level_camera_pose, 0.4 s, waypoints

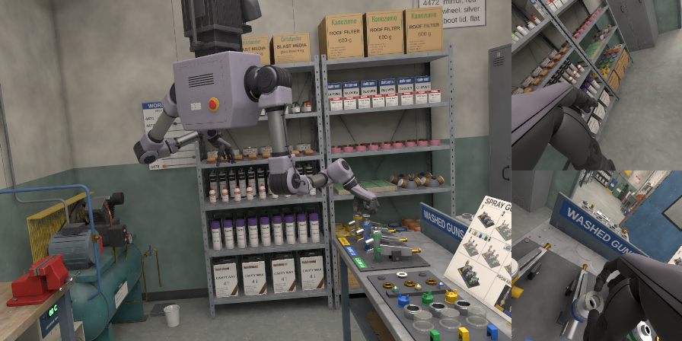R 414 433 1638, -3 100 0, 99 3 -16, 16, tips 15 24 109, 23 66 110, 5 44 66, -12 41 59, -27 39 53. L -170 220 2093, 0 100 0, -61 0 -79, 96, tips 15 12 123, 26 -105 124, 5 -106 125, -16 -106 122, -40 -102 103. Base. Camera 583, -1 13 99, 100 8 0
R604608659497600500599503484016t500500500i500500500m500500500r500500500l500500500 L458555773500600500439500421096t500500500i500500500m500500500r500500500l500500500 B500500500

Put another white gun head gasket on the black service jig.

R604609659498600500599502484001t501504499i500496498l500501499
